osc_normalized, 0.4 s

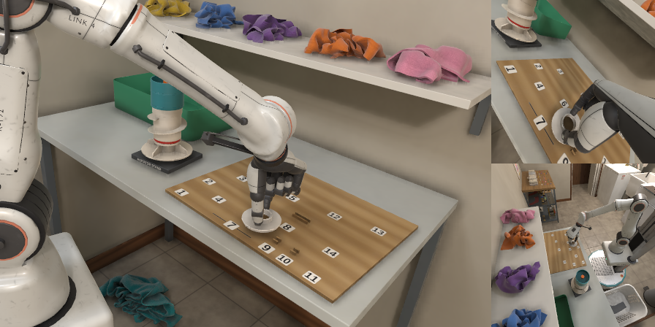R 551 -49 55, 1 0 -100, 81 59 0, 23, tips 21 36 176, 22 97 178, 9 64 90, -14 60 80, -31 60 72. Base. Camera 19 -666 572, 54 71 -44, 82 -57 8

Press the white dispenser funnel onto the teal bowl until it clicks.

[-0.023, 0.293, 0.372, 0.000, 0.000, 0.000, 0.88, 0.000, 0.000, 0.000, 0.000, 0.000, 0.000, 0.000, 0.000, 0.000, 0.000, 0.000, 0.000, 0.000, 0.000, 0.000, 0.000, 0.000, 0.000]
